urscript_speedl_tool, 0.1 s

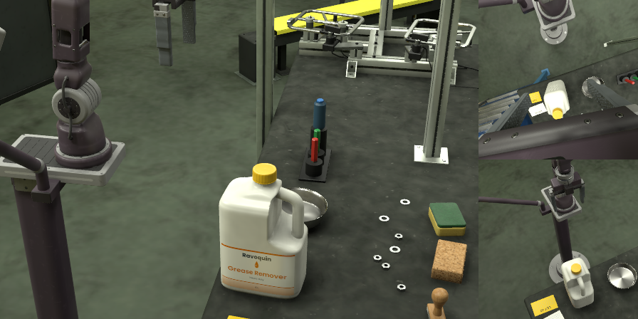R -123 538 1383, 0 100 0, 31 0 95, 110. Camera 1021, -1 49 87, 100 1 0

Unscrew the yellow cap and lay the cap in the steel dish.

speedl(in_tool([-0.163, -0.011, 0.056, -0.08, 0.00, 1.94]), a=5)
rq_move(0)
